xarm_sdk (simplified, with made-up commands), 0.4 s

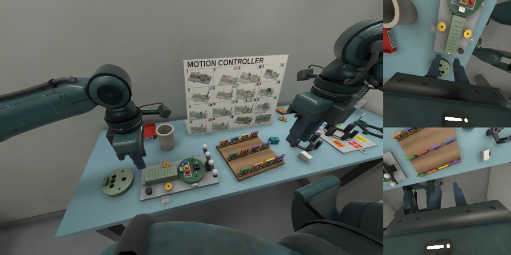R 251 -369 174, -1 -1 -100, -10 -99 1, 28. L 365 33 113, 0 0 -100, -100 10 0, 31. Base. Head -19 40. Camera 110 -27 414, 72 -25 -64, -32 -95 0
right.set_servo_cartesian([250.9, -368.6, 174.3, 179.6, 0.4, -5.8])
right.set_gripper_position(219)
left.set_servo_cartesian([364.9, 33.0, 112.5, 180.0, 0.1, -95.7])
left.set_gripper_position(240)
base.move(0.0, 0.0, 0.0)
head.move(-18.8, 40.1)

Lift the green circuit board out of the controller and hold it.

right.set_servo_cartesian([250.6, -368.7, 173.9, 179.7, 0.4, -5.8])
left.set_servo_cartesian([345.8, -57.7, 102.3, 180.0, -0.1, -95.7])
left.set_gripper_position(213)
base.move(-0.1, -0.1, 0.0)
